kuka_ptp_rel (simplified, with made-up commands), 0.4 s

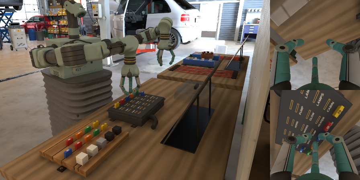R joints 99 7 -89 96 -117 112 41, 438 50 964, 0 0 -100, -98 -22 0, 21, tips 0 -19 146, 15 10 146, -15 10 146. L joints 131 78 -108 113 -125 136 -92, 360 440 1042, 0 0 -100, 24 -97 0, 71, tips 0 43 146, 37 -22 146, -37 -22 146. Torso joints 305. Base. Camera 1135 -645 1334, -65 68 -34, 72 69 -1

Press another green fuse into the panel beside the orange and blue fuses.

R: PTP_REL {A1 0.87, A2 14.06, A3 -1.88, A4 6.76, A5 0.79, A6 -1.10, A7 -7.41}
R: GRIP(22.9)
R: SET_index({index_x 1.0, index_y -0.4, index_z 0.5})
R: SET_middle({middle_x -2.0, middle_y -0.2, middle_z 0.4})
L: PTP_REL {A1 0.24, A2 -0.05, A3 -0.05, A4 -0.17, A5 -0.10, A6 0.30, A7 -0.31}
L: GRIP(71.2)
SET_torso({t1 -1.6})
